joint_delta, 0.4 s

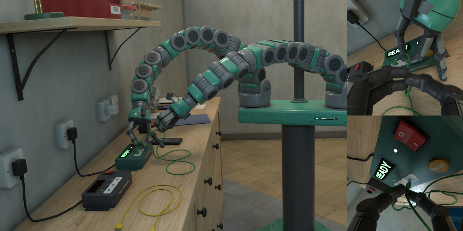R joints 19 18 12 16 36 14 151, 806 -485 870, 62 26 -74, -69 63 -36, 45, tips 0 -7 145, 12 103 128, -12 7 146. L joints -55 23 15 7 31 13 -1, 776 -414 918, 39 -68 -62, -88 -8 -47, 0, tips 0 7 130, 12 -3 130, -12 -2 132. Camera 1986 240 1279, -88 -42 -22, -42 91 -8

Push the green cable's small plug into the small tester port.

R499502500498501501501483t500506494i500500500m500497499 Lt500497498i500501500m500504498
